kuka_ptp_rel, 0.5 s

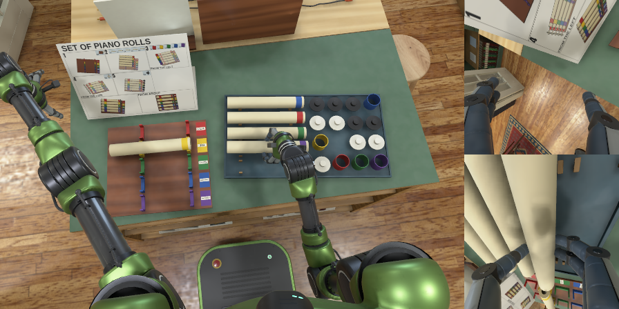R joints -9 -8 125 0 -58 -160, 523 -119 59, 30 27 -91, -95 12 -28, 37, tips 0 -27 145, 12 27 146, -12 26 146. L joints 31 71 27 1 -109 -15, 746 585 195, 49 8 -87, -83 -26 -49, 126, tips 0 75 145, 12 -74 147, -12 -74 147. Torso joints 608. Base. Camera 159 47 1194, 30 -3 -95, -12 -99 0

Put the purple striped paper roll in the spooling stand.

R: PTP_REL {A1 -13.65, A2 9.64, A3 4.23, A4 -4.92, A5 -19.64, A6 8.18}
R: GRIP(22.0)
L: PTP_REL {A1 0.01, A2 -0.07, A3 0.16, A4 0.00, A5 -0.08, A6 -0.01}
